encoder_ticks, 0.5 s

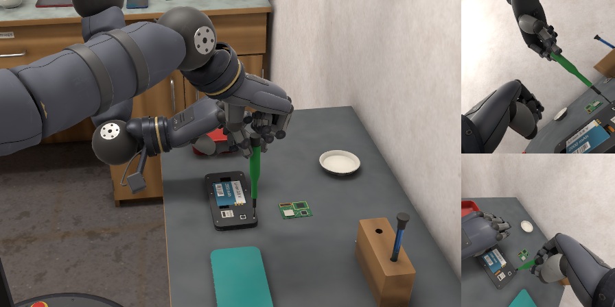R joints 31 47 -54 110 38 -54 20, 494 -152 1022, 3 0 -100, 82 57 3, 2, tips 18 34 124, 17 58 125, 6 45 63, -10 43 56, -22 42 50. L joints 21 -2 -86 60 -75 -90 107, 484 -37 959, 84 25 -49, -51 3 -86, 0, tips 21 -44 80, 18 -48 125, 6 -43 74, -10 -40 67, -22 -39 60. Torso joints 920. Base. Camera 509 -868 1489, -6 83 -56, 100 7 -1
2400,2579,1432,3303,2485,1431,2274,2,18,34,124,17,58,125,6,45,63,-10,43,56,-22,42,50,2290,2028,1066,2729,1197,1029,3262,0,21,-44,80,18,-48,125,6,-43,74,-10,-40,67,-22,-39,60,920,0,0,2048

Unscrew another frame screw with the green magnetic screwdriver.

2514,2600,1349,3182,2892,1494,1728,0,20,61,113,21,33,113,6,45,63,-11,42,56,-22,42,50,2290,2028,1067,2730,1197,1029,3261,0,21,-44,80,17,-48,124,6,-43,75,-10,-40,67,-22,-39,60,920,0,0,2048
